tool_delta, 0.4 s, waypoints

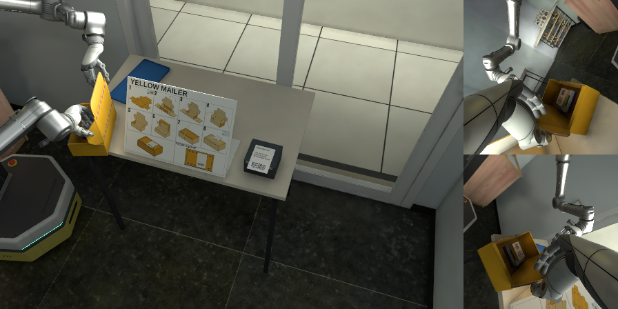R -525 1129 998, 35 90 26, -33 -14 93, 22, tips 14 25 134, 25 63 136, 7 63 136, -11 74 132. L -522 1130 1229, 34 89 -30, 41 14 90, 31, tips 13 -20 134, 25 -66 136, 7 -66 135, -11 -75 131. Base. Camera 2090, -1 79 61, 100 1 0

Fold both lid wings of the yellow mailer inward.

R502506499505502516491t500502500i500494499m500494499r500500500 L503491499492503478479t501497500i500510500m500508500r500500500 B500500500
